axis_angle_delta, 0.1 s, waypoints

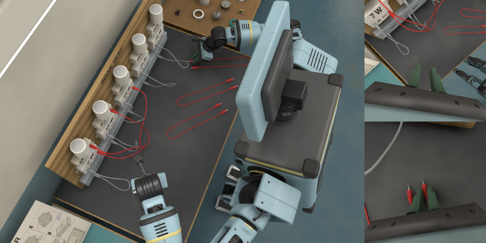R 494 -365 15, 44 24 -87, 48 -88 0, 12. L 401 318 298, 19 -24 -95, -81 -58 -1, 24. Base. Camera 219 489 1446, 13 -34 -93, -92 -39 1

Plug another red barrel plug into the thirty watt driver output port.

right position: 0.2 -0.2 -0.1; rotation: -0.55 0.62 0.56 0.4; gripper: 0.0
left position: 0.1 0.0 0.0
base: 0.0 0.0 0.0
